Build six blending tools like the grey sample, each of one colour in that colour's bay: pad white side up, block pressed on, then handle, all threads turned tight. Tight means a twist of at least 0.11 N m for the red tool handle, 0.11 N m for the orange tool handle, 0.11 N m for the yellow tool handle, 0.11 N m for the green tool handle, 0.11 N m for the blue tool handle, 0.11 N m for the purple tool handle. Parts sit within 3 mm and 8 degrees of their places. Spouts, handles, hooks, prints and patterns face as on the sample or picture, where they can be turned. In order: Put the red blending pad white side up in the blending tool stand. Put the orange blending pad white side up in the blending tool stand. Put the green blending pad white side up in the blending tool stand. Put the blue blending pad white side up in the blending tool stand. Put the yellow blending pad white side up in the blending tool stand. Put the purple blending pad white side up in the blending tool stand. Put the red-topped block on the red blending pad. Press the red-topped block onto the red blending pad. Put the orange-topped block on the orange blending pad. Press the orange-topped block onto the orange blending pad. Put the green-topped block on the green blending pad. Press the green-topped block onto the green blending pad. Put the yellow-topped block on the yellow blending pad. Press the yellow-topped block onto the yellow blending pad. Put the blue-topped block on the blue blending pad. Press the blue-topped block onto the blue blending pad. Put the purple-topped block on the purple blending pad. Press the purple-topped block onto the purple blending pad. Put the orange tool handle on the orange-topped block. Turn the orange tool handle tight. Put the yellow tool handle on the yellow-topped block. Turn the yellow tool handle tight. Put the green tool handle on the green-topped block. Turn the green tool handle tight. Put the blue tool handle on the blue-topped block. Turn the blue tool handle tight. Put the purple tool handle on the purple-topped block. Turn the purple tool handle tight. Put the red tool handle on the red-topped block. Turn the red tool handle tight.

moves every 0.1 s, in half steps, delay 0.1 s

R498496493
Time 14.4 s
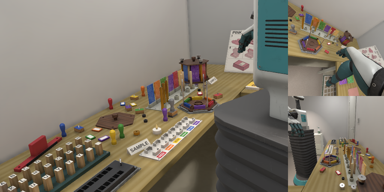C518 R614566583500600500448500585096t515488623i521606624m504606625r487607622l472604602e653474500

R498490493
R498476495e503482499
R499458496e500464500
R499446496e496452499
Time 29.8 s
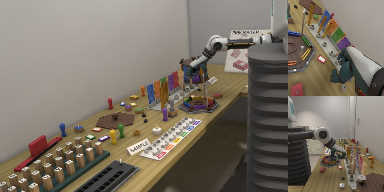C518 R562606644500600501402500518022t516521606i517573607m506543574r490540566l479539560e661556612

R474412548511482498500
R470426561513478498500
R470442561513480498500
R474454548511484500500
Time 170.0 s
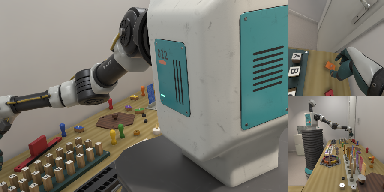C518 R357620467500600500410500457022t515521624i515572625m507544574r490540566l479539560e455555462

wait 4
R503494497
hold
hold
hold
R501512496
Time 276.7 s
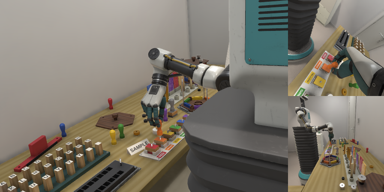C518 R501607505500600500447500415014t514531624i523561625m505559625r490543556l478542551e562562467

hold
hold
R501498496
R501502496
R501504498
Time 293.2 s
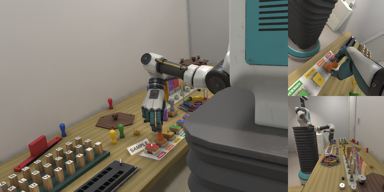C518 R502612505500600500468500405032t515523624i523571625m506570625r490540566l479539560e554559467

Rt500504500i500497500m500495500
R501496496500502500500
R501496496500504500500m500495500
R503498499500504500500t500503500i500497500m500495500
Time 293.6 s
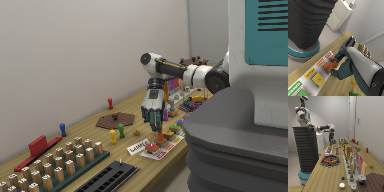C518 R502612505500600500467500406025t515527624i523568625m506566625r490540566l479539560e555560467

R501498498500512500500m500495500
R501498498500538500500t500503500i500497500m500495500
R501498498502564501500t500500501i500497501m500495500
R503500497500578500500t500498501m500499500
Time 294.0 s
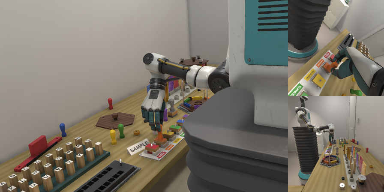C518 R502612505500600500450500413019t515529624i523565625m506561626r490540566l479539560e563563466

R503502497500580500500i500496500
R501504496500580500500t501499500i500494500m500501500
R499502496500582500500i500494500
R501500498500582500500t501505499i500500499m500499499
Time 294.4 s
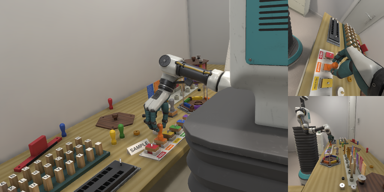C518 R502613505500600500411500455020t514526625i524560626m506561626r490540566l479539560e578569461

R501502498502582501500t501514497i499497498m500494498r500500498l500500499
R501504498502580501500t502523493i498493496m499490495r500500497l500500497
R499504497500580500500t502527491i498488496m499486494l501500497
R499504497500580500500t502525491r500500497
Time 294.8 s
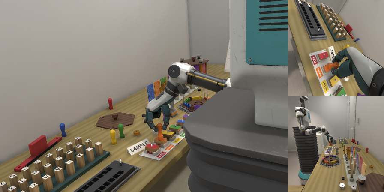C518 R502613505500600500401500512015t515530624i523560625m506561625r490540564l479539558e584574449

R499504497501580498500r500500497l501501497
R499504497501580498500r500500497
R499506497501582498500r500500497l500500498
R501506498501580498500r500500497l500500498
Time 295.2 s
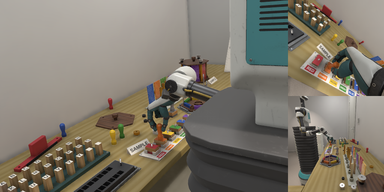C518 R502613505499600500419500559014t515530624i524559625m506561625r490540561l479540555e579578438

R501506498499582497500
R501508498499582497500
R499508496499580497500r499501498l500501499
R499508496499580497500
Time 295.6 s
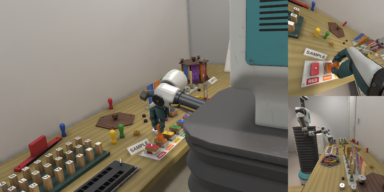C518 R502613505499600500472500596014t515531624i524559625m506561625r491540558l479540553e565579426

R501508496499582497500
R501508496499582496500r500501499l500501499
R501508496497582497500
R499508496497582497500
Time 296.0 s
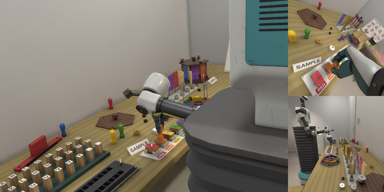C518 R502613505499600501530499596014t515531624i524559625m506561625r490541557l478541551e552575427

R499508496497582497500r500502499
R501508496497582497500
R501506496498580499500
R499506496498580499500
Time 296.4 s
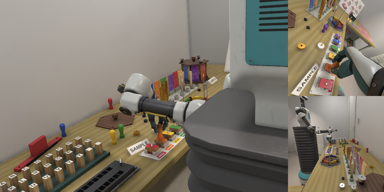C518 R502614505499600501578500563014t515530624i524559625m506561625r490543556l478542551e540569436

R499506496496574499500
R499504496496546499500
hold
R500504494496502499500
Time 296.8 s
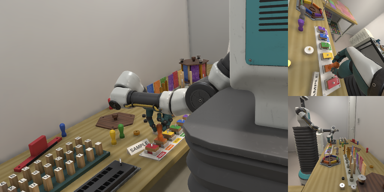C518 R502614505499600501596500527014t514530624i524559625m506561625r490543556l478542551e535563442

hold
hold
R499502496498502499500t501517495i499492497m500491496
R499498496498496499500t500505499i500498499m500497499
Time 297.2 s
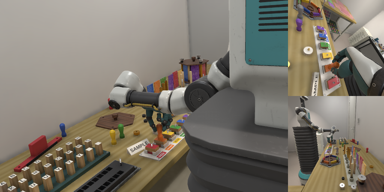C518 R502613505500600501597500526014t514530624i524559625m506561625r490543556l478542551e534563442

R499498496498456499500t500499500i500501500m500501500
R500498494498412499500t500497500i500503500m500503500
R501498492498390499500t500495500i500506500m500506500
R500496494500384500500t500493500i500510500m500509500r500499502l501498503
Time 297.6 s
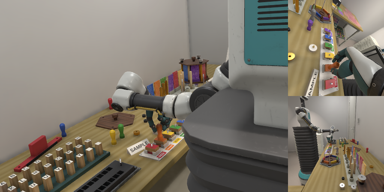C518 R502613505499600500579501561020t514527624i524561625m506563625r490543556l478542551e543570433

R501496496501384498500t501496500m500506500r500498506l501498506
R501496498501386498500r500499505
R501496498500384500500i500501500r500497504l500500502
R499496497500384500500r500498503l500500502
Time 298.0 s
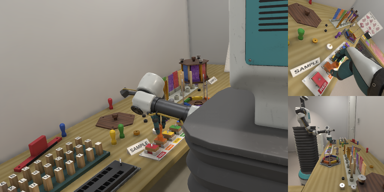C518 R502613505500600499508501600033t515523624i524571625m506570625r490541561l479539556e560578426

R499496497502386501500r500499503
R499496497499388502500t500501500r500500502l500499502
R499494497499392502500r500500502l500500502
R499494497500392500500r500501502
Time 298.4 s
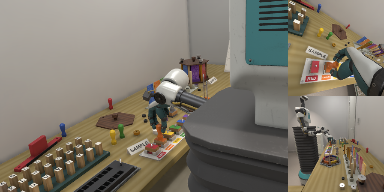C518 R502613505501600500442500581032t515523624i524570625m506570625r490539564l479539558e573579431

R499496497500392500500
R499496497497390501500
R499496497497388501500
R498494499498388499500
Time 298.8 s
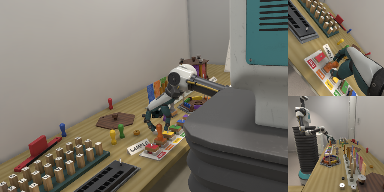C518 R502613505500600501400500507032t515523624i524570625m506570625r490540566l478539559e584572454

R498494499498386499500
R498492499497384501500
R499492497497382501500
R499492497498384499500
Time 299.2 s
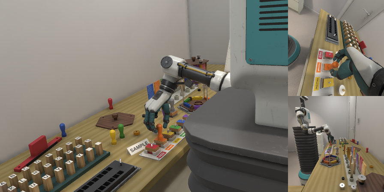C518 R502613505500600501426501432032t515524624i524570625m506570625r490540566l478539559e567565465

R498492495498412499500
R498490493496456499500
hold
R503494497500498500500
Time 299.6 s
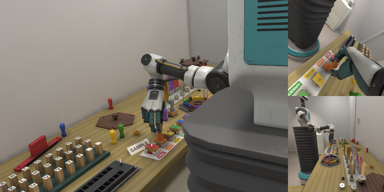C518 R502612505500600500468500405032t515524624i524570625m506570625r490540566l478539559e554560467

hold
Rt500501500m501499500
R499496497500502500500t500505500i500496500m501495500
hold
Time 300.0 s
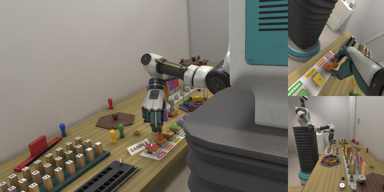C518 R502612505500600500468500405031t515524624i524570625m506570625r490540566l478539559e554560467

R501496498500504500500t500504500m500495500
R501496498500506500500t500504500i500496500m500495500
R501498496500524500500t500504500m500495500
R501498496500552500500t500504500i500496500m500495500
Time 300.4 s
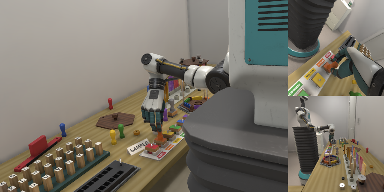C518 R501612505500600500464500407020t515529624i524565625m507563625r490540566l478539559e557561467

R503500497500574500500t500499500i500496501m499500500
R503502497500580500500i500496500
R501502496500582500500t501505499i499500500m500497499
R499502497500580500500t502516496i499497498m500491497r500500498l501500498
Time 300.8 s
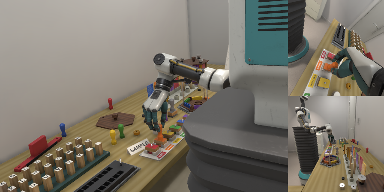C518 R502612505500600500422500437019t514528625i524561626m506563626r490540566l478539559e573567463

R499502497502580501500t503525492i498493497m500487495r500500497
R501502498502582501500t503527490i498490496m499486494l501500497
R499504497500582500500r500500497
R499504497500580500500r500500497l500500498
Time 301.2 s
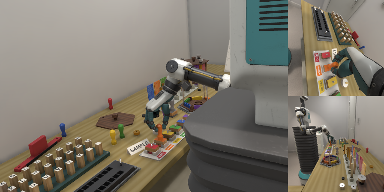C518 R502613505500600500400500490015t515531624i523561625m506562626r490540563l479539557e584572454

R499506497500582500500i499490497l500500498
R499506497503582499500r500500497l500500498
R499506497501582498500
R498506499501582498500t502525491r500500497l500501498
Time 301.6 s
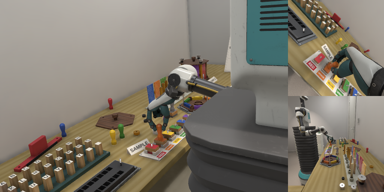C518 R502613505499600500412499547015t515532624i524561625m506562626r491540560l479540554e581578440

R498506499501580498500
R499508497501580498500
R499508497499580497500r499501499l500501498
R501506498499564496500
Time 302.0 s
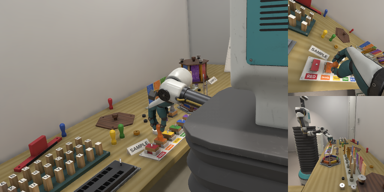C518 R502613505499600500452499588015t515531624i524561625m506561625r491540558l479541553e569579428

R499506497499544496500
R499508497501532498500r500501499l500501499
R501506498501528498500
R501506498499526497500
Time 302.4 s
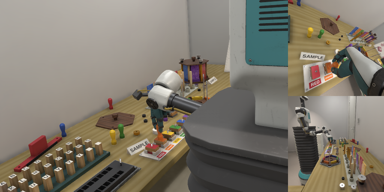C518 R502613505499600501482499598015t515531624i524561625m506561625r490541557l478542551e563578425

R499508497499526497500r500502499
R499506497499526497500
R499506497499528497500
R501506498499540497500
